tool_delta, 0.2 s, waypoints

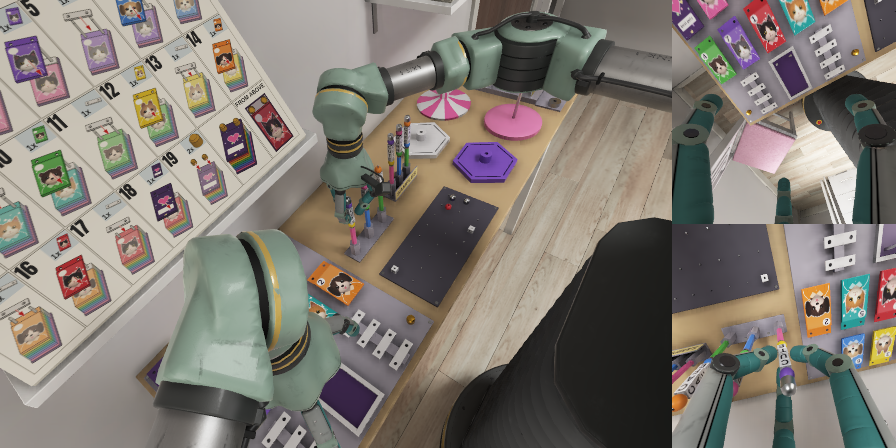R -50 551 458, -6 100 -8, -98 -8 -19, 18, tips 0 -18 147, 15 8 147, -14 8 147. L -91 443 109, 0 100 0, 60 0 80, 142, tips 0 82 147, 71 -41 147, -71 -41 147. Camera 699, -11 79 61, 99 14 0

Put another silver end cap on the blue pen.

R500500500500500500507t500497500i503501500m497502500 L500500500
